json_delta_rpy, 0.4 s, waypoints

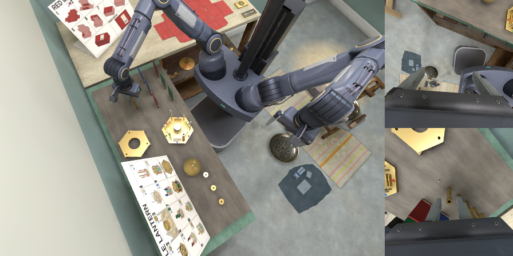R 540 -256 123, 0 0 -100, 50 -87 0, 34. L 266 341 305, 0 0 -100, 0 -100 0, 110. Base. Camera 662 223 908, -27 -20 -94, -70 71 5

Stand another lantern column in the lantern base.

{"right": {"position": {"x": 0.1, "y": -0.4, "z": -21.9}, "rotation": {"roll": 0.0, "pitch": 0.1, "yaw": 0.0}, "grip": 0.00}, "base": {"forward": 0.0, "left": -0.2, "turn_left": 0.0}}
